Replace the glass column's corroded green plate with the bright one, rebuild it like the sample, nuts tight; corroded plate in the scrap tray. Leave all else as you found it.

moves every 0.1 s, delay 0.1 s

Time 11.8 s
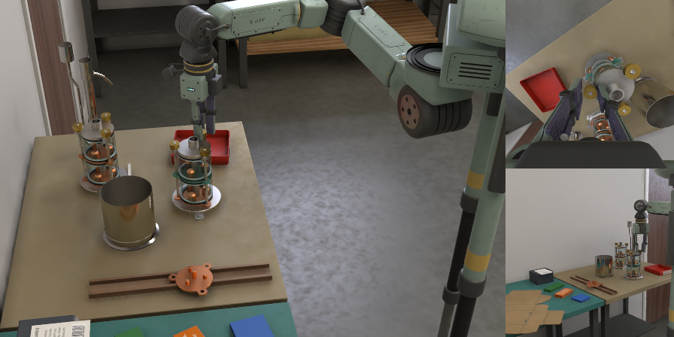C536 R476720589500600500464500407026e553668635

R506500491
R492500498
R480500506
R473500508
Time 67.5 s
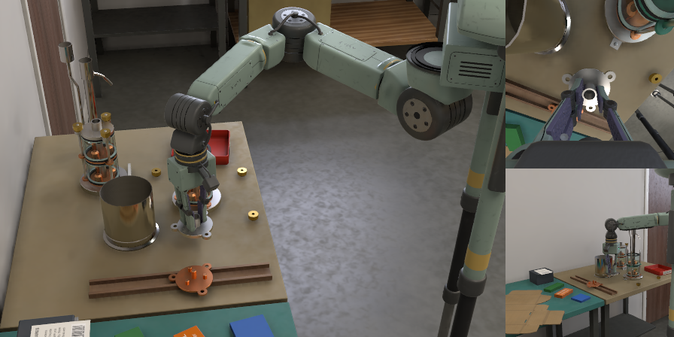C536 R473748540501600500582499558022e524677614

R500517500
R500509501
R500504500
hold
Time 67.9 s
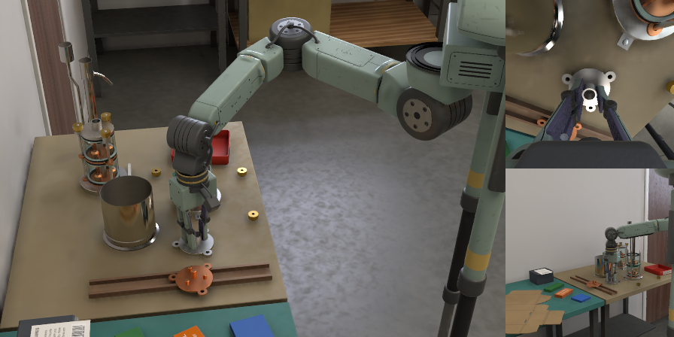C536 R473755540500600500582500558022e524680614

hold
R500502500500500500511
hold
hold
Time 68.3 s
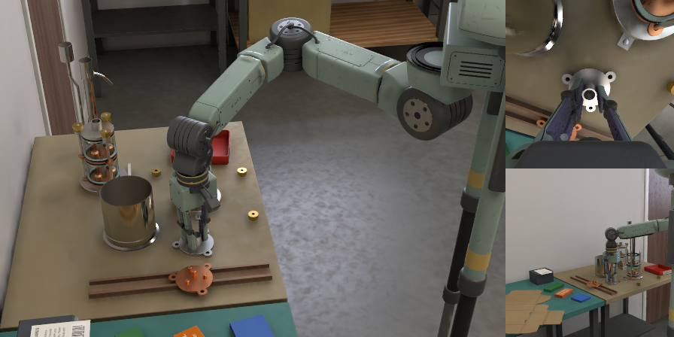C536 R473755540500600500582500558024e524680614

hold
hold
hold
R500496500
R500490500
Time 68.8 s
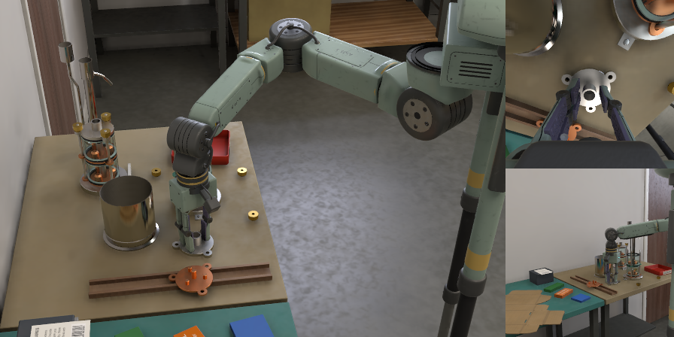C536 R473756540500600500582500558033e524680614

R500484500
R500479500
R500471501500498500540
R501462501500497500540
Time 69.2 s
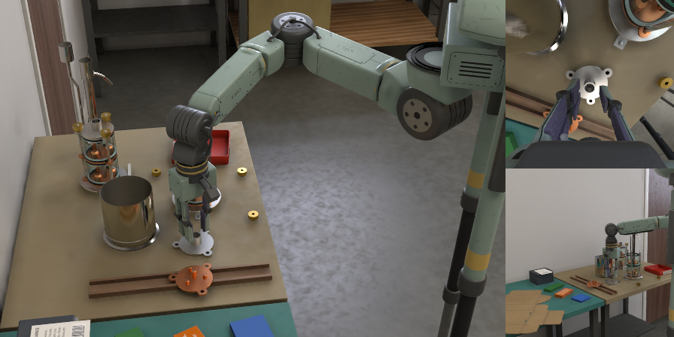C536 R473746540500600500581500559034e525675614

R501454501500497500540
R501450502500496500540
R501449504500495500537
R502449505500495499500
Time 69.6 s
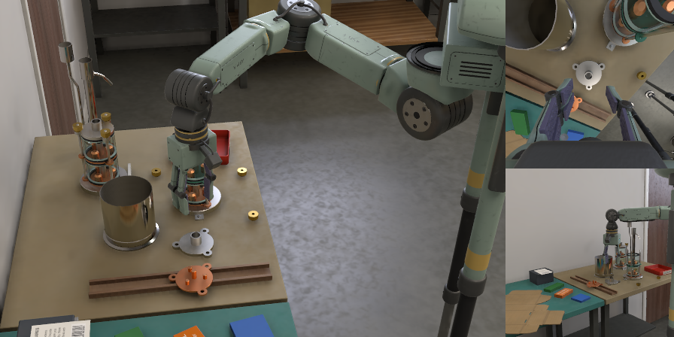C536 R474727541500600500578500563060e526668615

R504460508500496499500
R505473511
R505487518500498500500
R504495527500497500500
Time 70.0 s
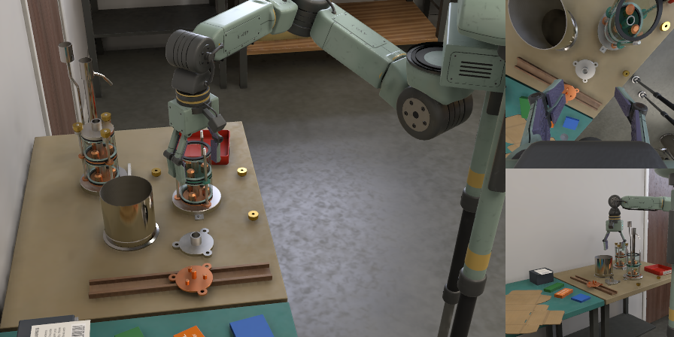C536 R476712547500600500574500567084e532659617

R501499537500497500500
R496501546500497500500
R492501551500496499500
R490502552501496499500
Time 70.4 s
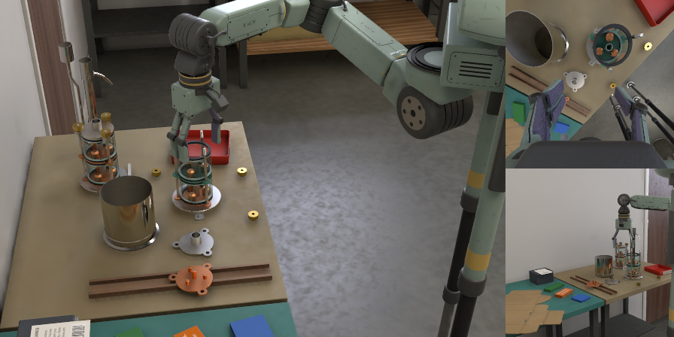C536 R474711566500600499571500571084e541662626

R491505542501496500500
R494510530
R497516516500498500500
R498523506
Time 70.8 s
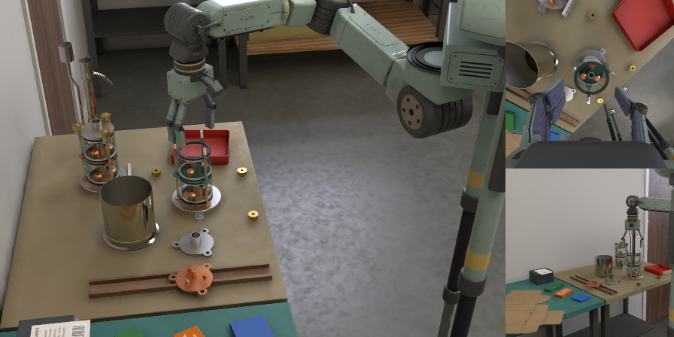C536 R471714579501600499568500574084e544665629

R499529501
R500532499
R500530500
R500521500
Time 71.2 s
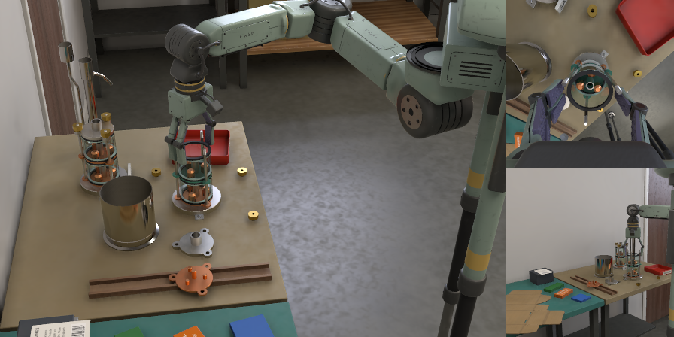C536 R471727579501600499567500574084e545671631

R500511499
hold
hold
R500500500500500500485
hold
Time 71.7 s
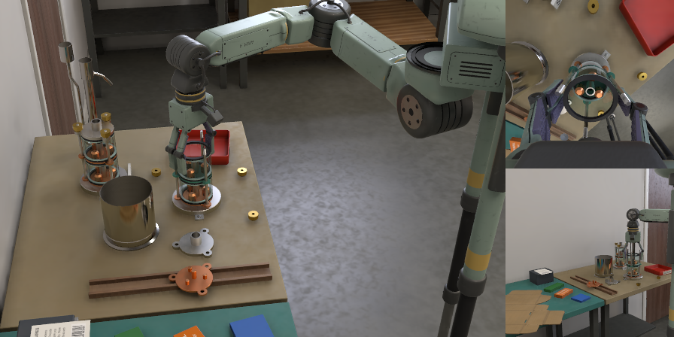C536 R471731579500600499567500574084e545673631

hold
hold
hold
hold
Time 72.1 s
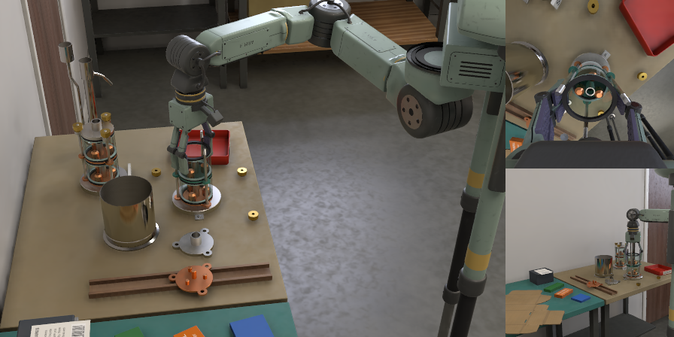C536 R471731579500600500567500574074e545673631

R500500500500500500493
R500500500500500500504
hold
hold
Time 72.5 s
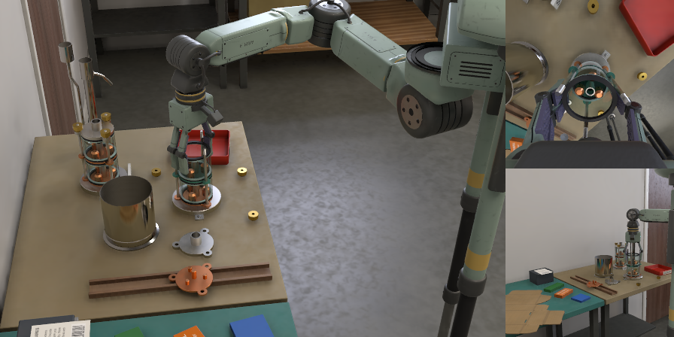C536 R471731579500600500567500574074e545673631

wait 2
R500495500
R500488500
R500479501
R500471500
R500468500
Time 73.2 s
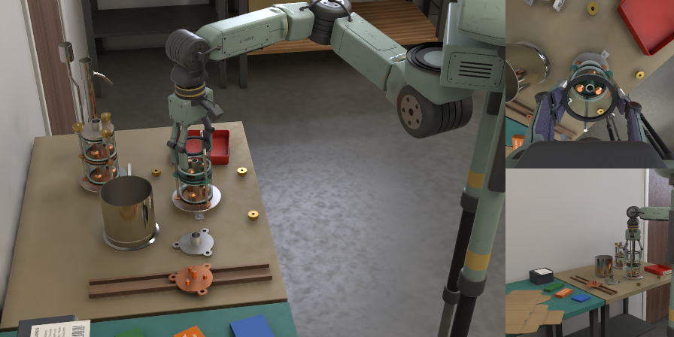C536 R471727579500600500567500574074e545671631

R500469500
R500471500
R501476498
R506482492501499500500
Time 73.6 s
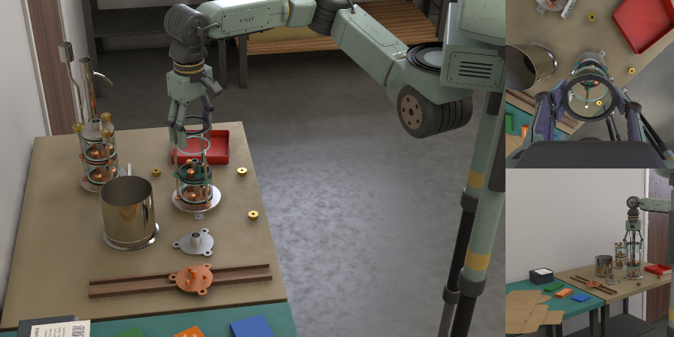C536 R471714579500600499567500574074e545665629

R513488483500498500500
R521493472500498500500
R527497464500498500500
R531500458500497500500
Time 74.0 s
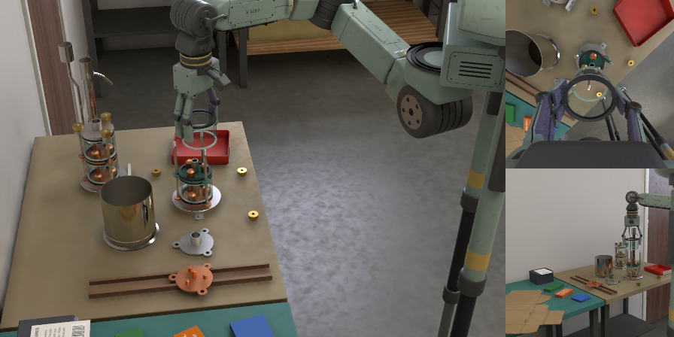C536 R478708570500600500565500576074e545660628

R532503457499496500500
R530513461499496499500
R527526464499496499500
R521538472500496499500
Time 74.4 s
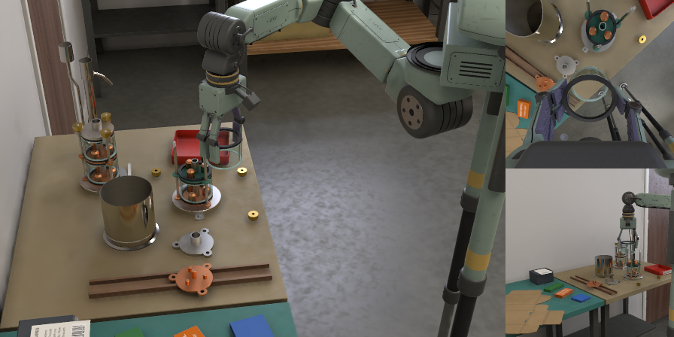C536 R490710555500600500562500579074e544660627

R516547478500496500500
R510551485499496500500
R507552491499497500500
R504548495499497500500
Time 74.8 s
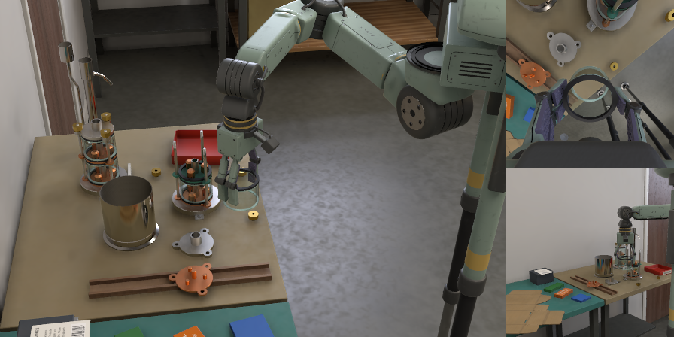C536 R498729545500600500557500582074e539667626

R502541497500497500500
R501532499500498500500e497518500
R501523500e499516501
R500514500
